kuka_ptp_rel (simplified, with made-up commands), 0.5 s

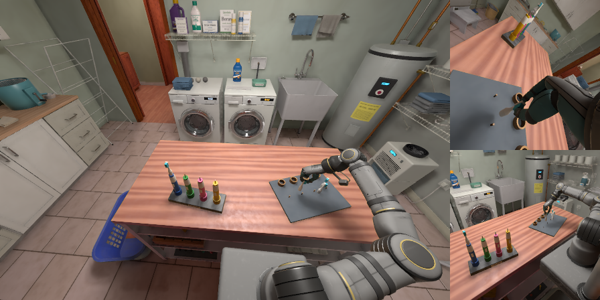R joints 79 85 92 78 -51 82 -73, 476 -178 125, 0 0 -100, 31 95 0, 4, tips 13 27 104, 13 49 105, 6 37 54. Torso joints 586. Base. Camera 22 165 723, 73 6 -68, 9 -100 0

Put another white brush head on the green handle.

PTP_REL {A1 1.25, A2 -9.05, A3 4.59, A4 21.08, A5 0.82, A6 -15.39, A7 27.29}
GRIP(0.0)
SET_middle({middle_x 0.0, middle_y 1.1, middle_z -1.5})
